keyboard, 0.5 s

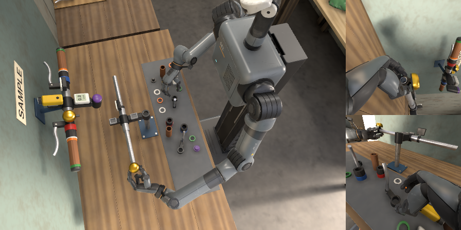R 43 1300 727, 22 89 -40, -88 0 -48, 44, tips 16 17 124, 26 78 124, 6 77 124, -13 40 66. L -131 1190 258, -41 -38 83, 90 -32 30, 25, tips 17 -26 123, 25 -67 124, 6 -67 125, -14 -43 57. Base. Camera 2210, 3 91 41, 100 -3 0

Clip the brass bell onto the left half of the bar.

L> a7 r1 w27 i4 q1 j2 x14
